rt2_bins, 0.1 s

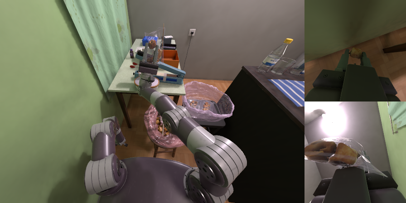R 531 54 1072, 37 -16 92, -10 97 22, 39. L 382 410 239, 29 52 -80, 87 -49 0, 38. Base. Head 5 48. Camera 21 8 1257, 67 6 -74, 9 -100 0

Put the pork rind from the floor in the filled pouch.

0 128 128 135 128 128 128 153 128 128 135 128 128 128 157 128 128 128 128 128
